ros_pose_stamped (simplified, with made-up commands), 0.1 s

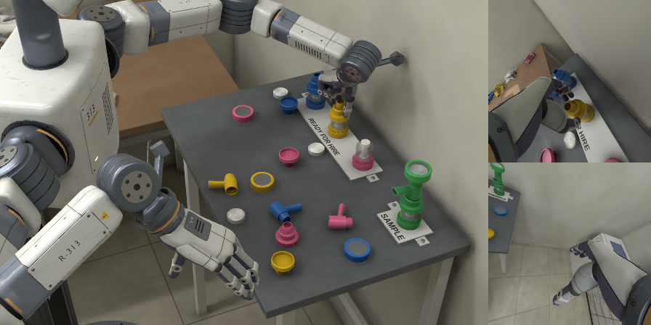R 400 -330 319, 0 0 -100, 100 0 0, 96, tips 15 -12 123, 21 106 124, 4 106 125, -13 107 122, -28 104 102. L 577 434 92, 0 0 -100, 46 -89 0, 44, tips 15 -17 124, 24 -76 125, 6 -77 125, -10 -40 66, -22 -39 60. Base. Camera 561 -1046 1186, -11 74 -66, 99 14 -1
right_pose: {position: {x: 0.4004, y: -0.3300, z: 0.3187}, orientation: {x: -0.707, y: -0.707, z: 0.000, w: 0.000}}
right_gripper: {position: 0.0960}
right_thumb: {thumb_x: 0.0149, thumb_y: -0.0120, thumb_z: 0.1231}
right_index: {index_x: 0.0211, index_y: 0.1056, index_z: 0.1242}
right_middle: {middle_x: 0.0039, middle_y: 0.1063, middle_z: 0.1253}
right_ring: {ring_x: -0.0125, ring_y: 0.1067, ring_z: 0.1216}
right_little: {little_x: -0.0281, little_y: 0.1044, little_z: 0.1022}
left_pose: {position: {x: 0.5772, y: 0.4345, z: 0.0920}, orientation: {x: 0.972, y: 0.235, z: 0.000, w: 0.001}}
left_gripper: {position: 0.0444}
left_thumb: {thumb_x: 0.0152, thumb_y: -0.0170, thumb_z: 0.1245}
left_index: {index_x: 0.0241, index_y: -0.0762, index_z: 0.1251}
left_middle: {middle_x: 0.0064, middle_y: -0.0766, middle_z: 0.1250}
left_ring: {ring_x: -0.0100, ring_y: -0.0400, ring_z: 0.0662}
left_little: {little_x: -0.0217, little_y: -0.0392, little_z: 0.0595}
base: {forward: 0.0000, left: 0.0000, turn_left: 0.000}

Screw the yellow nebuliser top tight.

right_pose: {position: {x: 0.3998, y: -0.3299, z: 0.3188}, orientation: {x: -0.707, y: -0.707, z: 0.000, w: 0.000}}
left_pose: {position: {x: 0.5771, y: 0.4345, z: 0.0912}, orientation: {x: 0.973, y: 0.232, z: 0.000, w: 0.001}}
left_gripper: {position: 0.0430}
left_thumb: {thumb_x: 0.0152, thumb_y: -0.0191, thumb_z: 0.1245}
left_index: {index_x: 0.0242, index_y: -0.0746, index_z: 0.1251}
left_middle: {middle_x: 0.0063, middle_y: -0.0751, middle_z: 0.1250}
left_ring: {ring_x: -0.0101, ring_y: -0.0403, ring_z: 0.0660}
left_little: {little_x: -0.0215, little_y: -0.0394, little_z: 0.0591}
